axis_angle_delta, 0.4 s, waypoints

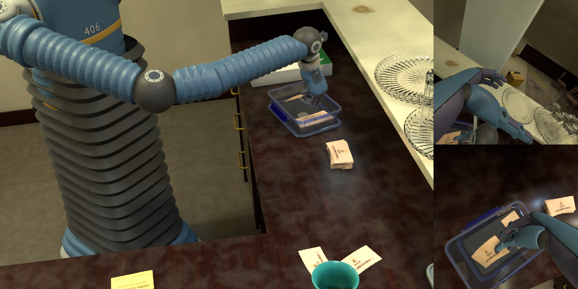R 616 400 844, -62 26 -74, 75 -6 -66, 0, tips 15 36 144, 23 49 142, 6 48 141, -10 47 137. L 670 364 1257, 92 -18 -34, -14 -98 13, 116, tips 15 27 139, 23 -111 142, 6 -111 142, -11 -111 137. Camera 1545 -929 1755, -60 58 -55, 74 66 -11

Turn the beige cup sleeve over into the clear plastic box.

right position: -0.2 0.0 -2.2; rotation: -0.27 0.77 -0.58 0.4; gripper: 0.0; thumb: 0.1 1.2 -0.1; index: -0.2 -0.9 -0.4; middle: 0.0 -0.4 -0.1; ring: 0.0 -0.2 -0.1
left position: 0.0 0.0 0.0
